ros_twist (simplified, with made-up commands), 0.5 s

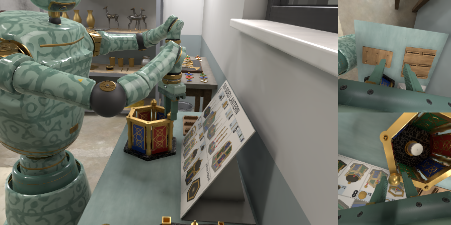R 536 19 154, 0 0 -100, -67 74 0, 34. L 471 341 221, 0 0 -100, 100 8 0, 41. Base. Camera 709 -824 516, -19 91 -38, 98 22 3

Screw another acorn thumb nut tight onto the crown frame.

right_twist: {linear: {x: 0.002, y: 0.000, z: 0.001}, angular: {x: 0.00, y: 0.00, z: 0.01}}
right_gripper: {position: 0.022}
left_twist: {linear: {x: 0.000, y: 0.000, z: 0.000}, angular: {x: 0.00, y: 0.00, z: 0.00}}
left_gripper: {position: 0.041}
cmd_vel: {linear: {x: 0.000, y: 0.000}, angular: {z: 0.000}}
